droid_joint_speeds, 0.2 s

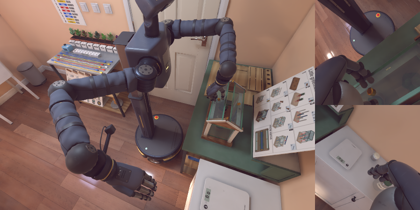R joints 76 144 -74 105 127 -65 -42, 161 -621 358, 0 0 -100, 100 0 0, 96, tips 15 -12 123, 21 106 124, 4 106 125, -13 107 122, -28 104 102. L joints 98 1 -99 90 104 -83 -100, 439 -80 234, 50 -5 -86, 85 -12 51, 28, tips 14 -26 124, 24 -68 125, 6 -68 125, -10 -41 60, -22 -40 54. Torso joints 776. Base. Camera 299 -697 913, -22 57 -79, 96 27 -8

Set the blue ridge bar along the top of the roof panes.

[0.00, 0.00, 0.00, 0.00, 0.00, 0.00, 0.00, 0.00, 0.000, 0.000, 0.000, 0.000, 0.000, 0.000, 0.000, 0.000, 0.000, 0.000, 0.000, 0.000, 0.000, 0.000, 0.000, 0.02, 0.01, 0.02, 0.02, 0.01, -0.01, 0.01, 0.70, 0.000, 0.000, 0.000, -0.005, 0.010, 0.000, 0.000, 0.000, 0.000, 0.000, 0.000, 0.000, 0.000, 0.000, 0.000, 0.000, 0.000, 0.000, 0.00]
